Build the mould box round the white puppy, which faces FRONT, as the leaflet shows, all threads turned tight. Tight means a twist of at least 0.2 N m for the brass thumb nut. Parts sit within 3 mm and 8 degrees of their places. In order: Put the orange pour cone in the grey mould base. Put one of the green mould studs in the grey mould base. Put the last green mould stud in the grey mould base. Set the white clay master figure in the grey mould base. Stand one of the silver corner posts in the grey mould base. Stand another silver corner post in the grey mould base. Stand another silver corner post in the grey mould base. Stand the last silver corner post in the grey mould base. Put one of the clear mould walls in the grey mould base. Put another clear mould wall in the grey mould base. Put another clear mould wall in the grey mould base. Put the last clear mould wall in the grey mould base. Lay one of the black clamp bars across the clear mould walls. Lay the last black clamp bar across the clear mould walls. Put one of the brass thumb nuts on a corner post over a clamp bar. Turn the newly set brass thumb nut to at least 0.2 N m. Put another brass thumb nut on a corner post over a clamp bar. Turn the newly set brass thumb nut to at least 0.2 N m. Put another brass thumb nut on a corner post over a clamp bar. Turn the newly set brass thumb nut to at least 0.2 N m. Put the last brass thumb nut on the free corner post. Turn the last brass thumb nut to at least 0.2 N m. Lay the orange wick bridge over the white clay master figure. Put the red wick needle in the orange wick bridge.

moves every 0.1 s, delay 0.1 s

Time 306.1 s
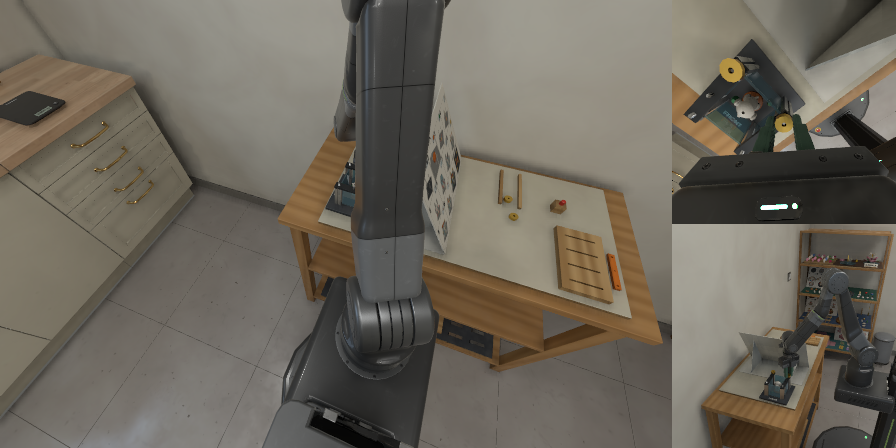C555 R522654385500600500554500416024e512517338

R500500499500518500500
R500499499500528500500
R501499499500534500500
R501499499501533500500
R500500499501528500500
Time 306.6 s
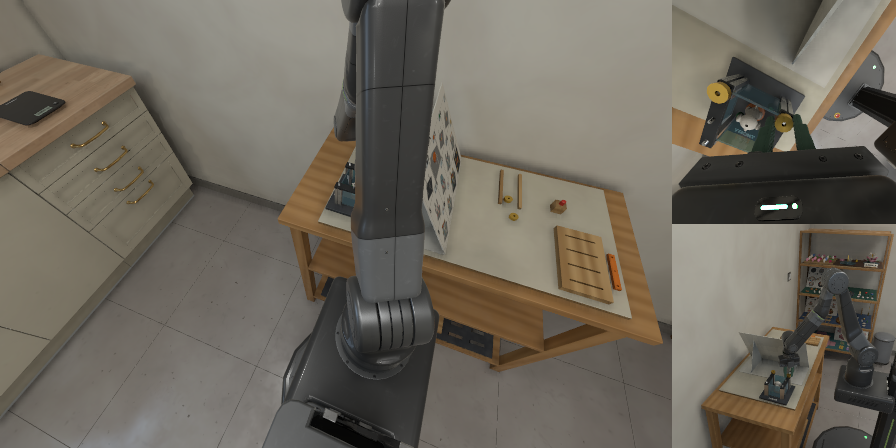C555 R522654385500600500514500401025e512517338

R500500499500525500500
R500499499500524500500
R501499499500520500500
R501500499500513500500
R500500499500507500500
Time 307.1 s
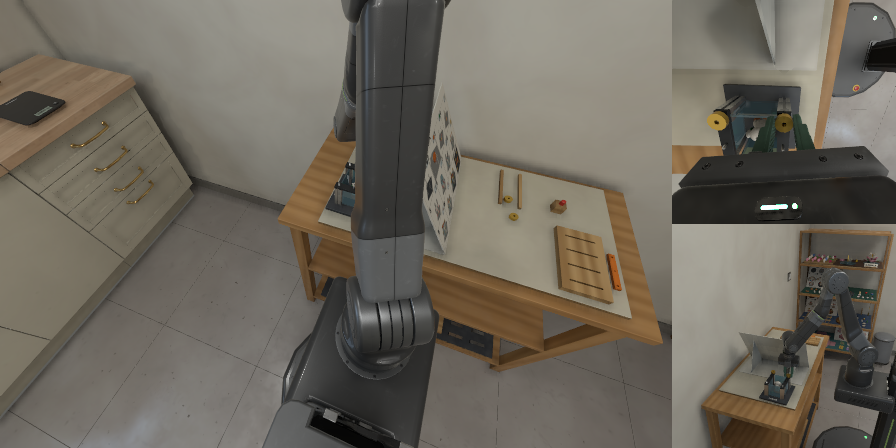C555 R522654385500600500473500404025e512517338

hold
hold
R500500499500501501510
hold
R500499499500500500500
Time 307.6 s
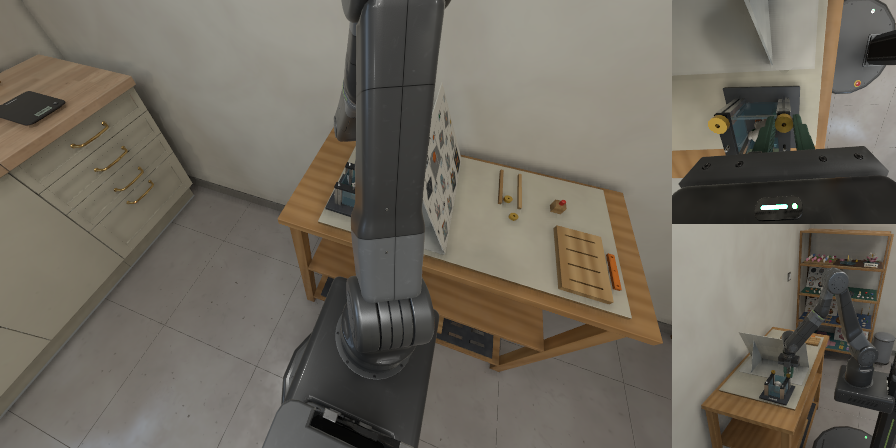C555 R522654385500600500469500405035e512517338

hold
hold
hold
R501491500
R501480499
R502464499
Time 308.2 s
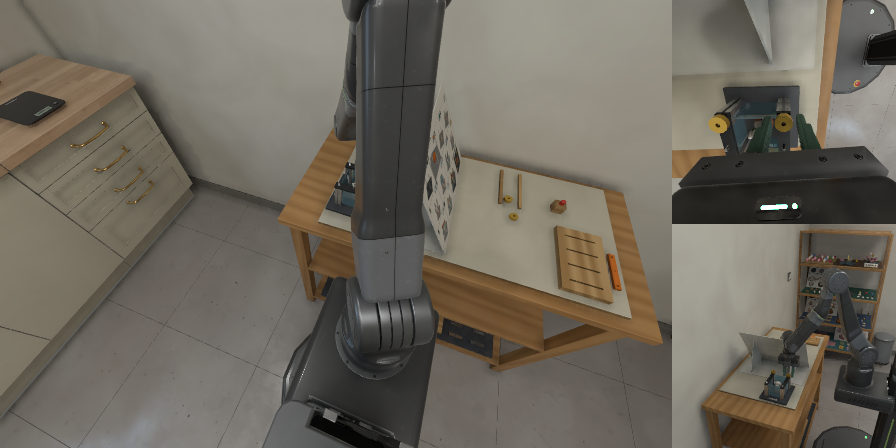C555 R522652385500600500469500405035e513515334

R504450499500498500507
R510441498500495500500
R516440498500493500500
R525443498500489500500
R533447498500484500500
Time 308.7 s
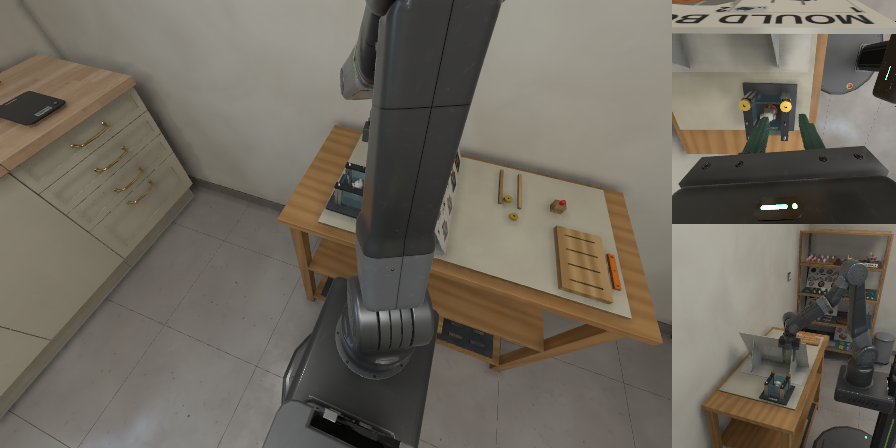C555 R526626385500600501475501403042e516508315

R542454498499479500500
R550462498499476499500
R557473498500473499500
R561484497500471500500
R562498497499470499500
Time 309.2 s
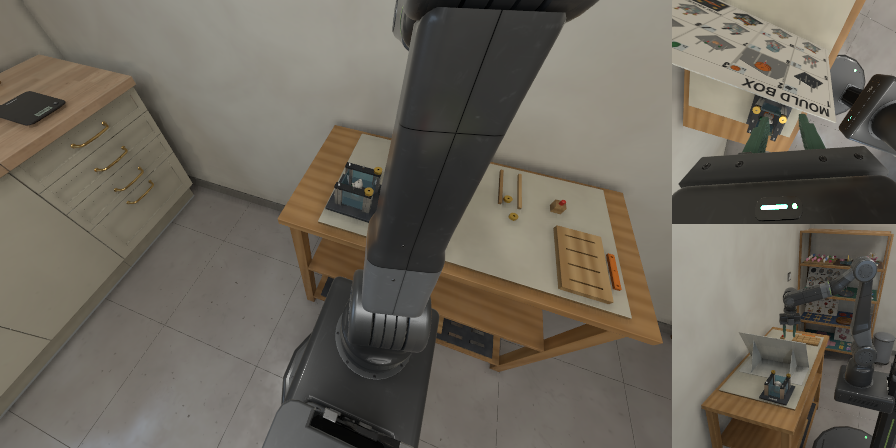C555 R550603384500600501515501401042e521506305

R562511497499470499500
R559523497500471499500
R556532497500473499500
R553539497500475499500
R550543498500476499500
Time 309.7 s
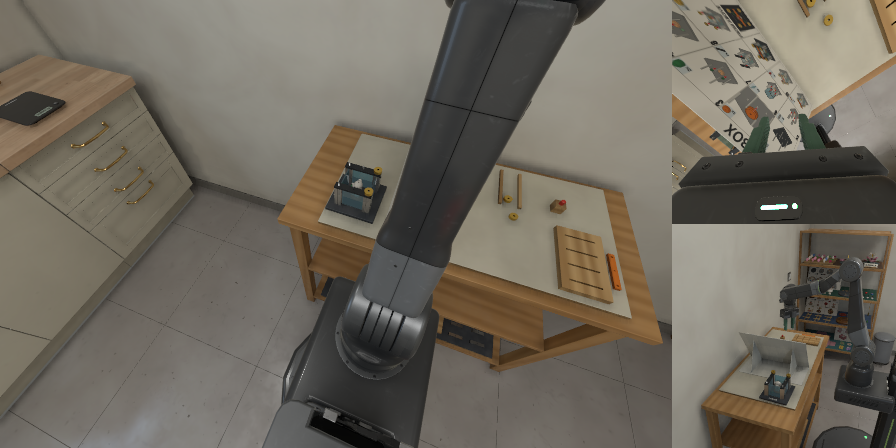C555 R581610383499600500564501423042e532509317

R547545498500477499500
R546545498500477499500
R547545497500477499500
R547546497500477499500
R546546497500477499500
